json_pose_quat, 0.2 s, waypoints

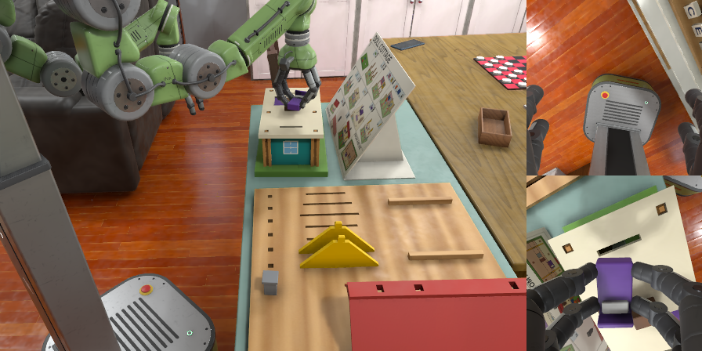R 541 -227 193, -1 -1 -100, -35 94 0, 28, tips 19 -21 146, 18 23 146, -18 23 146, -18 -22 146. L 400 124 127, 0 0 -100, 17 -98 0, 126, tips 18 74 147, 18 -74 147, -18 -74 147, -18 74 147. Base. Camera -244 -920 679, 56 60 -57, 71 -70 -4
{"right": {"position": [0.541, -0.227, 0.193], "rotation": [0.005, 0.177, -0.984, 0.003], "gripper": 0.028, "thumb": [0.019, -0.021, 0.146], "index": [0.018, 0.023, 0.146], "middle": [-0.018, 0.023, 0.146], "ring": [-0.018, -0.022, 0.146]}, "left": {"position": [0.400, 0.124, 0.127], "rotation": [0.000, 0.996, 0.087, -0.001], "gripper": 0.126, "thumb": [0.018, 0.074, 0.147], "index": [0.018, -0.074, 0.147], "middle": [-0.018, -0.074, 0.147], "ring": [-0.018, 0.074, 0.147]}, "base": [0.000, 0.000, 0.000]}

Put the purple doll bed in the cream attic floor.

{"right": {"position": [0.575, -0.171, 0.193], "rotation": [0.001, 0.258, -0.966, 0.001], "gripper": 0.013, "thumb": [0.019, -0.006, 0.140], "index": [0.018, -0.001, 0.137], "middle": [-0.018, 0.000, 0.137], "ring": [-0.018, 0.001, 0.137]}, "left": {"rotation": [0.001, 0.996, 0.087, -0.002]}}
